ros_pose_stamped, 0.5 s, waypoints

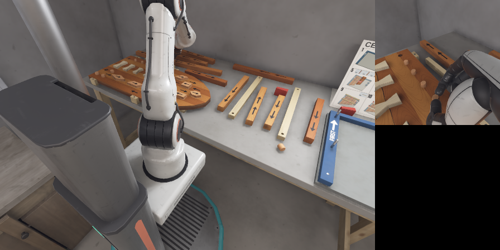R 533 428 922, -34 46 -82, 80 60 0, 2, tips 25 49 155, 26 80 157, 9 64 90, -14 62 79, -32 59 72. Base. Camera -234 -299 1409, 60 41 -69, 55 -83 -1
pose: {position: {x: 0.5327, y: 0.4281, z: 0.9222}, orientation: {x: -0.429, y: -0.853, z: -0.134, w: 0.266}}
gripper: {position: 0.0016}
thumb: {thumb_x: 0.0250, thumb_y: 0.0493, thumb_z: 0.1546}
index: {index_x: 0.0261, index_y: 0.0803, index_z: 0.1569}
middle: {middle_x: 0.0092, middle_y: 0.0641, middle_z: 0.0896}
ring: {ring_x: -0.0145, ring_y: 0.0615, ring_z: 0.0794}
little: {little_x: -0.0315, little_y: 0.0591, little_z: 0.0724}
base: {forward: 0.0000, left: 0.0000, turn_left: 0.000}

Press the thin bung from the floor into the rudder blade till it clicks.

pose: {position: {x: 0.5336, y: 0.4286, z: 0.9131}, orientation: {x: -0.426, y: -0.840, z: -0.152, w: 0.300}}
gripper: {position: 0.0014}
thumb: {thumb_x: 0.0249, thumb_y: 0.0536, thumb_z: 0.1527}
index: {index_x: 0.0259, index_y: 0.0764, index_z: 0.1551}
middle: {middle_x: 0.0092, middle_y: 0.0642, middle_z: 0.0895}
ring: {ring_x: -0.0151, ring_y: 0.0611, ring_z: 0.0794}
little: {little_x: -0.0308, little_y: 0.0590, little_z: 0.0728}
